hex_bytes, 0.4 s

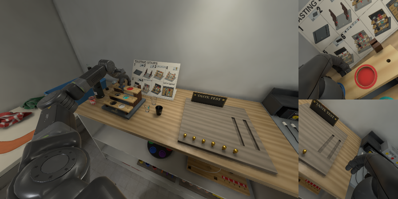R 473 278 37, 3 100 8, 37 -9 92, 72, tips 15 3 125, 24 90 126, 6 90 125, -10 40 66, -21 39 59. L -190 375 671, 1 100 1, -46 1 -89, 53, tips 15 -13 124, 23 -81 126, 6 -81 125, -10 -43 56, -22 -42 51. Base. Head 37 34. Camera 512, -2 59 80, 100 3 0

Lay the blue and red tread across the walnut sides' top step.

8008008008008008003FD8008008008008008008008008008008008008008008007FA80080A8008008006397F691382480C76480E80376581A800800800800800800800800800800800
